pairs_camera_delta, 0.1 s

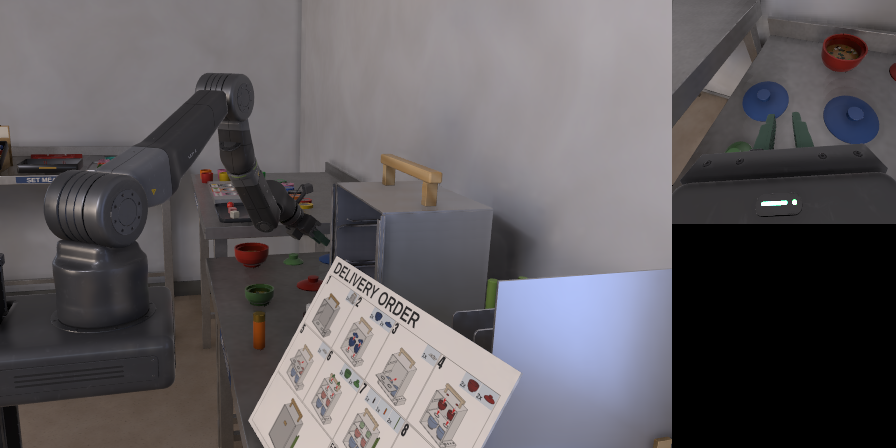R -41 46 1710, 59 52 61, 62 19 -76, 23. Base. Camera 1306, 3 -97 -24

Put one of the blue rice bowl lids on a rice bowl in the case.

position x=+5 y=-12 z=+42 rotation rx=+3.5 ry=-0.7 rz=-3.7 | base forward=+0 left=+0 turn_left=+0.0
